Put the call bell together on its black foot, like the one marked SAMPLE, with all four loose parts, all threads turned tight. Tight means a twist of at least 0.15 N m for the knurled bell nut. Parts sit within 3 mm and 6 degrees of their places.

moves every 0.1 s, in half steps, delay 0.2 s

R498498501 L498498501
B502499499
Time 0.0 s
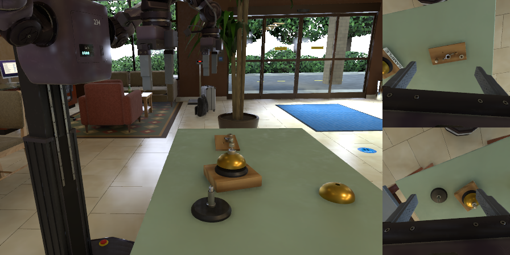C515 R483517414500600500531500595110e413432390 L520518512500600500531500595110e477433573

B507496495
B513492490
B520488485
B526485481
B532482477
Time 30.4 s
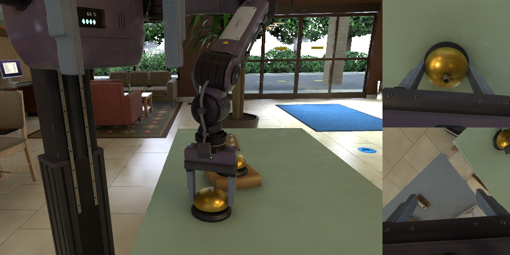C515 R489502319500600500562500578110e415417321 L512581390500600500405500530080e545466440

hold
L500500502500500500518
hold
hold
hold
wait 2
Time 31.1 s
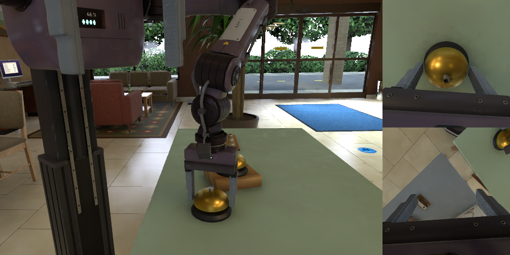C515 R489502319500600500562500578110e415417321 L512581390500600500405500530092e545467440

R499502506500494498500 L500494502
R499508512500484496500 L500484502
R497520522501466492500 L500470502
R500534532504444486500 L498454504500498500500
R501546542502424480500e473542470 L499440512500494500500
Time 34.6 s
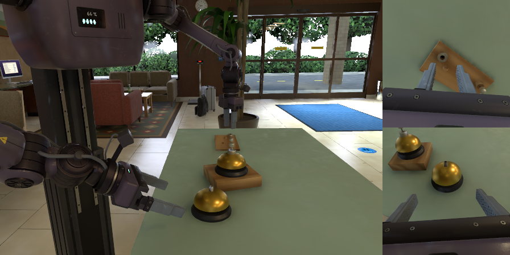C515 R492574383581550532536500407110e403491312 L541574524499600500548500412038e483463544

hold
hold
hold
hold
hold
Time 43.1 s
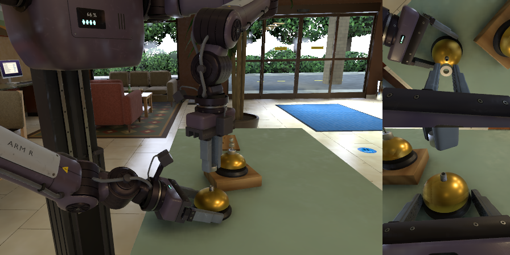C515 R513584390585541533537500407092e418507323 L513561390500600500569500573022e548464449

L498502502
L498508502
L498518504
L498526504
L498528504500500498500
L500528504
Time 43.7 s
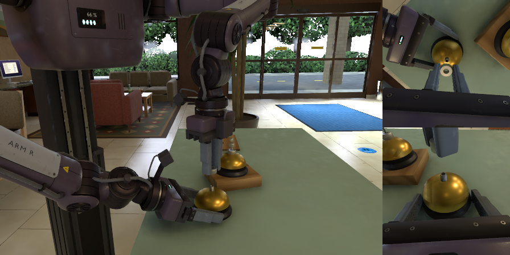C515 R513584391585541533537500407092e418507323 L512563391500600500569500573022e548466448

L498524502
L498518502
L498514502
L500510502
L500506502
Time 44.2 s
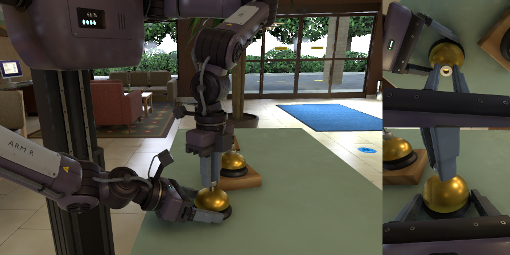C515 R513584391585541533537500407092e418507323 L512570391500600500569500573022e547470447

L498502502500508500500
L498500502500548500500e498484488
R498498502 L498500502500592500500
L498500502500612500500
L498500502500616500500e496472483
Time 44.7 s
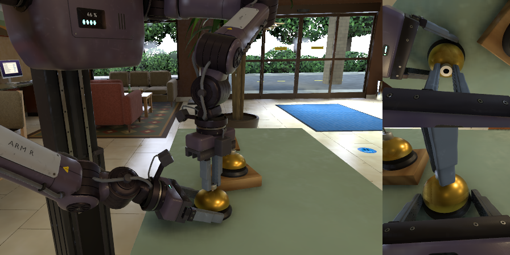C515 R513584391585541533536500407092e418507323 L513572391500600500574500567022e547469446

L498500502500618500500
L498500502500616500500e493468475
L498500502500616500500
L498500502500618500500
L498500502500616498500e495490489
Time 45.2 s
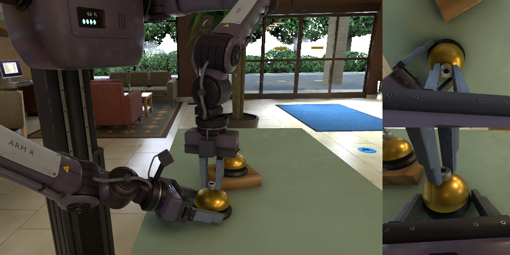C515 R513584391585541533537500407092e418507323 L513572391500600500590500457022e546461442

L498500502500616500500e497502494
L498500500500616500500e499502496
L498500500500616500500e502506502
L498500502500618500500e500508500
L498500502500618500500e500502500
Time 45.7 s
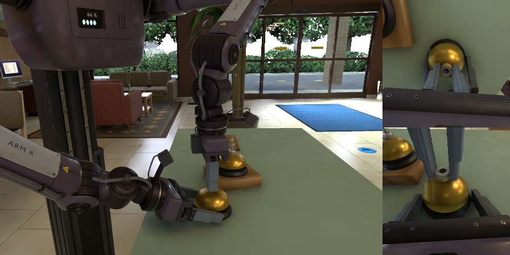C515 R513584391585541534537500407092e418507323 L513572391500600500501500400022e545457440

L498500502500616500500e499502496
L498500502500616500500e499498496
L498500502500616500500e500502500
L498500502500616500500e500502500
L498500502500616500500e497500494
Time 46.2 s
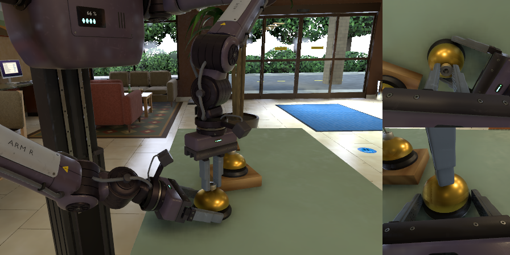C515 R512584391585541534537500407092e418507323 L513572391500600500416500446022e545457440

L498500502500616500500e499500496
L498500502500616500500e497500494
L498500502500618500500e500506500
L498500502502618500500e499500496
L498500502500616500500e497500494
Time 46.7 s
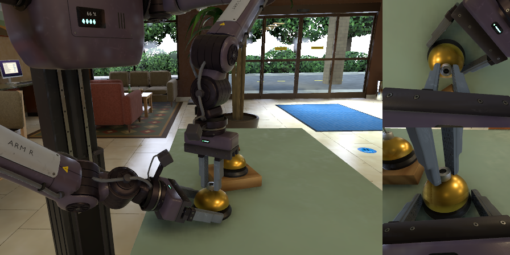C515 R512584391585541533537500407092e418507323 L512572391500600500420500560022e545457439

L498500502500616500500
L500500502500608500500
L500500502500568500500
hold
hold
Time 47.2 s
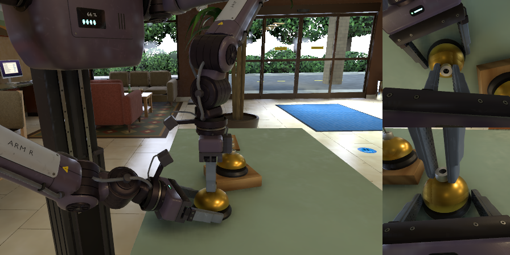C515 R512584391585541533537500407092e418507323 L512573391500600500517500599022e544454437

hold
L500500502500500500510
hold
hold
hold
L498498502500472500500
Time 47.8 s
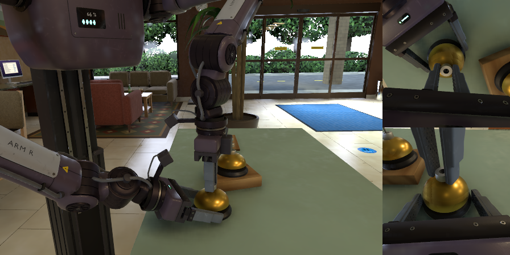C515 R512584391585541533537500407092e418507323 L512573391500600500527500596027e543453437

L498496502500426500500
L500496502500394500500
L500498502500384500500
L500498502500384500500
L500498502500384498500
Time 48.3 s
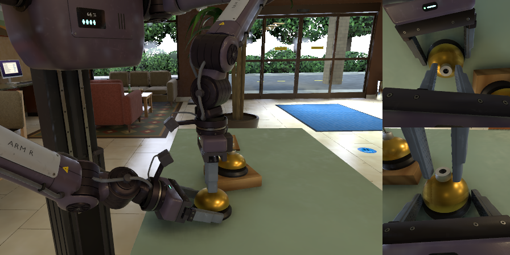C515 R513584390585541533537500407092e418507323 L512572391500600500479500598032e545457440

L498500502500384498500
L498500502500384500500
L498500502500384500500
L500498502500382500500
L498498502500384500500e500524512
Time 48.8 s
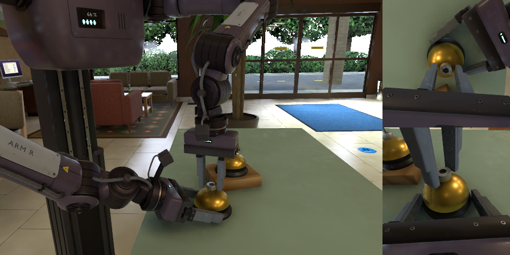C515 R513584390585541533537500407092e418507323 L512572391500600501403500524032e547467445

L498500502500384498500
L498500500500384498500
L498500502500384498500
L498498502500384500500e500506502
L500498502498384500500e500498500
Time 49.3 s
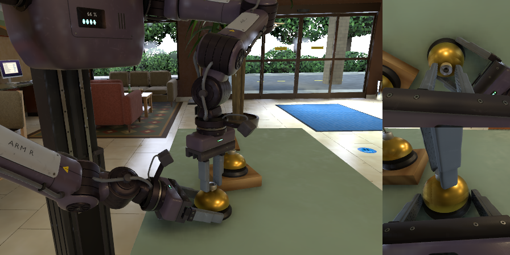C515 R513584391585541533537500407092e418507323 L512572391500600500436500423032e547475449

L500498500498382498500e500498498
L498500502500382500500e499500496
L498498502500384500500e498504498
L498498502500384500500e500500500
L498500502500384500500e500498498
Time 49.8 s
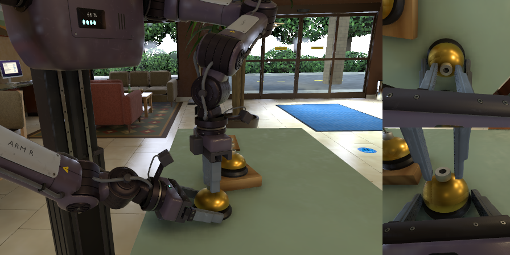C515 R513584391585541533537500407092e418507323 L512572391500600500541500409032e547476450

L498500502500384500500e500496496
L500498502500384500500
L500498502500384500500e500500500
L498500502500410500468
L498498502500458500500e500496498
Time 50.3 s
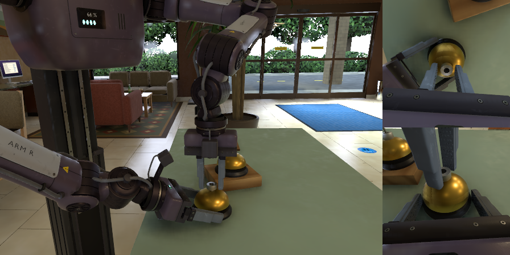C515 R513584391585541533537500407092e418507323 L512572391500600500600500496032e547477450

hold
hold
L498500502500500500500
hold
L498500500500526500500
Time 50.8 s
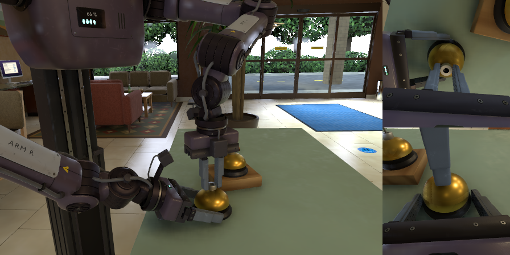C515 R513584391585541533537500407092e418507323 L513572391500600500593500537022e547476450

L498502500500574500500
L498502500500606500500e501478488
L498502500500616500500
L498502500500618500500e500470484
L498502502500618500500
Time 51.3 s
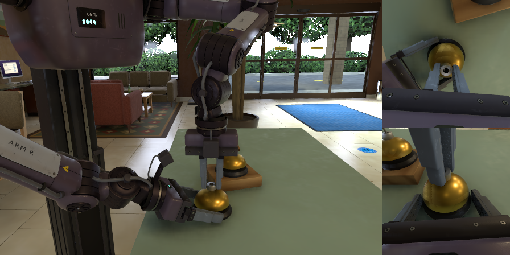C515 R513584391585541533537500407092e418507323 L513572391500600500598500479022e547473448

L498502502500618500500
L498502502500618500500e496468481
L498502502500618500500
L496502501500618500500
L496502501500618500500e491470477
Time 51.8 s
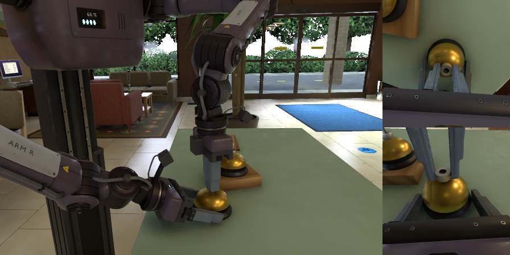C515 R513584391585541533537500407092e418507323 L513572391500600500524500403022e547465444

L498502502500618500500
L498502502500618500500e495490489
L498502502500616500500e502506502
L498502502500616500500e499500496
L498502502500618500500e497504494
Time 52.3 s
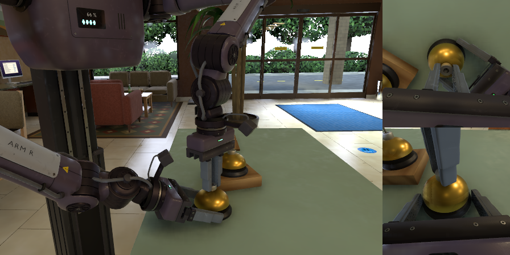C515 R513584391585541533537500407092e418507323 L513572391500600500423500436022e545457440

L498502502502618500500e499502496
L498502502502618500500e499506496
L498502502500618500500e499504496
L498502502500618500500e499500496
L498502502500616500500e500508500
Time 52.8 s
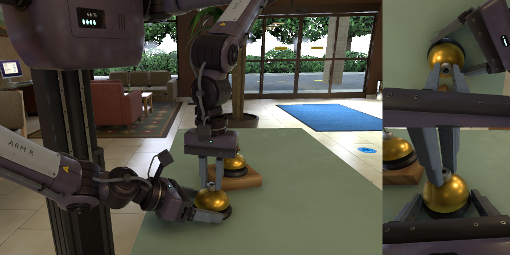C515 R513584391585541533537500407092e418507323 L513572391500600501405500530022e545458439

L498502502500616502500
L498502502500618502500
L498502502500618500500
L498502502500590500510
L498500502500542500500
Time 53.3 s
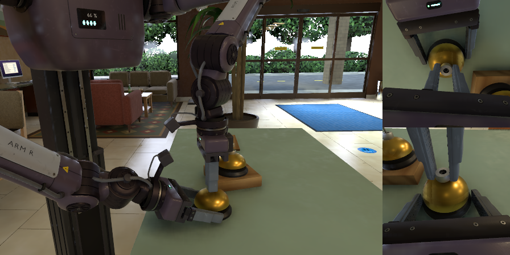C515 R513584391585541533537500407092e418507323 L512573391500600500497500600022e544455438

hold
hold
hold
hold
hold
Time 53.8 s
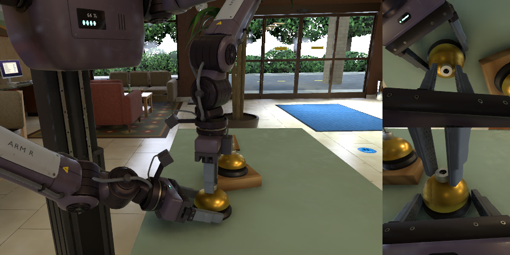C515 R513584391585541533537500407092e418507323 L512573391500600500526500597032e543452436

hold
L500498502500452500500
L500498502500402500500
L500498502500384500500
L498498502500384500500
L498500502500384498500
L500500502500382498500
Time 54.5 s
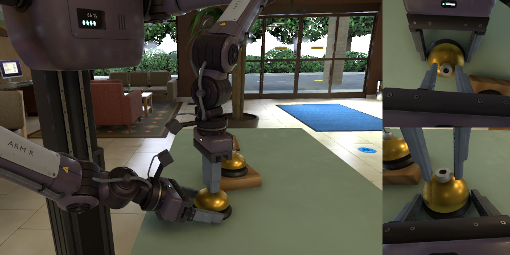C515 R513584391585541533537500407092e418507323 L512572391500600500458500591032e545457440

L500500502500384500500e504530515
L498498502500384500500
L498498500500384500500
L498500502500384500500
L498500502500384498500
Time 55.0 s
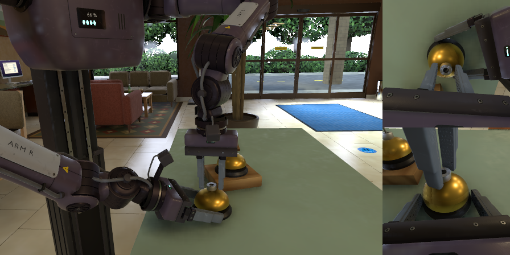C515 R513584391585541533537500407092e418507323 L512572391500600501400500502032e547466444

L498500502500384498500e499522508
L500498502498384500500
L500498500498384500500
L498500502500382500500e497522506
L498500502500384500500e499502496
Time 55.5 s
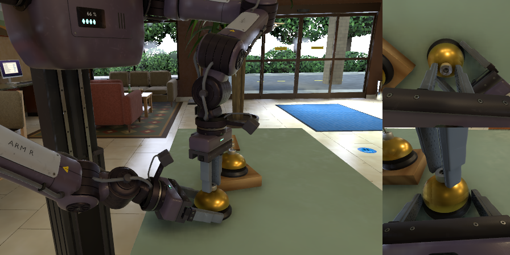C515 R513584391585541533537500407092e418507323 L513572391500600500445500417032e547474449

L498498502500384500500
L498498502500384500500e499500496
L498500502500384500500
L498498500500384500500e499500496
L500500504500382500500e499498496
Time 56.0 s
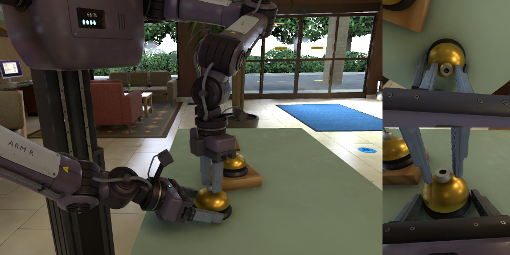C515 R513584391585541533537500407092e418507323 L512573391500600500560500420032e547476450

L500498502500382500500e499494494
L498500502500384500500e499498494
L498498500500392500468
L498498502500432500500
hold
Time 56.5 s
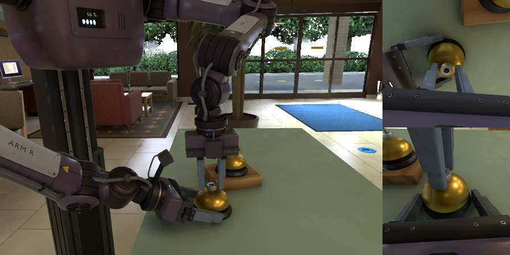C515 R513584391585541533537500407092e418507323 L512573391501600500598499518032e547476449

hold
hold
hold
L498500502500508500500
L498500502500550500500
L498502502500594500500e501478488
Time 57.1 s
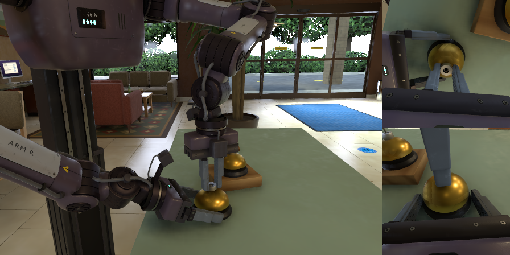C515 R513584391585541533537500407092e418507323 L513573391501600500593499537022e546478450

L498502502500612500500
L498502502500616500500
L498502502500616500500e500474486
L498502502500616500500
L498502502500618500500e498472484
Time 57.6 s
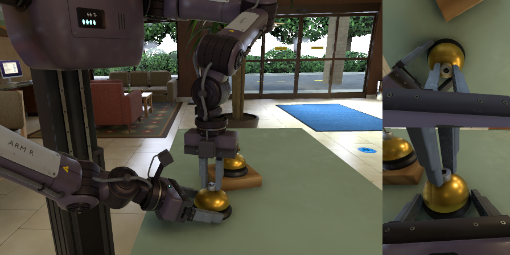C515 R513584391585541533537500407092e418507323 L513573391500600500591500458022e547473448

L498502502500618500500
L498502502500616500500e496468481
L498502502500616500500
L498502502500616500500
L498502502500618500500e491470477
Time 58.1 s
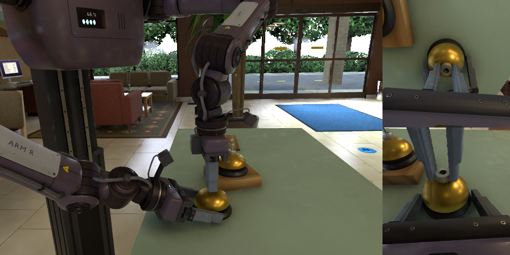C515 R513584391585541533537500407092e418507323 L513573391500600500502500400022e547464444

L498502502500616500500e492484481
L498502502500616500500
L498502502500616500500e499498496
L498502502500618500500e500506500
L498502502500618500500e500508500
